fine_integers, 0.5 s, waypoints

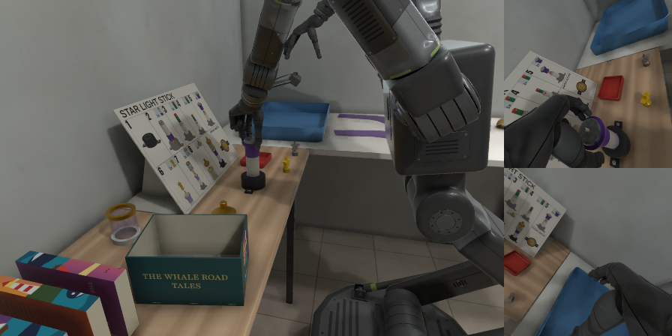R 375 -403 334, 0 0 -100, 100 0 0, 96, tips 15 -12 123, 21 106 124, 4 106 125, -13 107 122, -28 104 102. L 450 12 140, 0 0 -100, -64 77 0, 63, tips 15 -7 125, 24 -86 125, 6 -86 126, -10 -40 66, -21 -39 60. Base. Camera 198 812 415, 28 -88 -39, -96 -29 -3
37460,-40315,33422,-22212,-22179,3,9600,1496,-1204,12306,2110,10564,12424,395,10632,12533,-1254,10667,12163,-2814,10435,10223,45026,1157,14021,10707,-29524,5,6347,1502,-737,12464,2398,-8577,12547,610,-8592,12567,-972,-4037,6607,-2108,-3878,5966,0,0,0

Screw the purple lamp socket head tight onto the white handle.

37463,-40244,33418,-22214,-22180,19,9600,1492,-1200,12307,2113,10562,12425,393,10631,12533,-1256,10666,12164,-2815,10434,10224,45092,1052,14006,18819,-25125,32,6387,1505,-746,12465,2397,-8593,12547,608,-8665,12565,-976,-4044,6610,-2079,-3879,5973,2,-13,-3
